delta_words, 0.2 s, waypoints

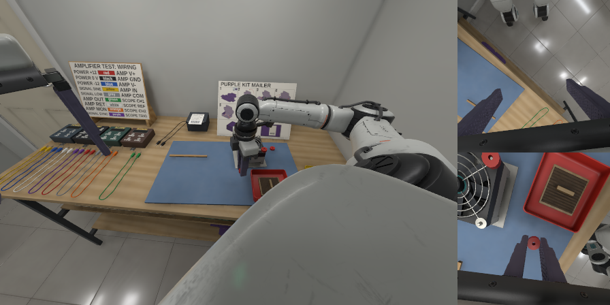R 52 455 390, 0 100 0, 24 0 -97, 23. L -280 185 161, 0 100 0, -69 0 -73, 128. Base. Head -47 43. Camera 548, 0 68 73, 100 0 0

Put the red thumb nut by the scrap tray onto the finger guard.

R up 35 away 14 ccw 25 close 23 L right 0 B500500500
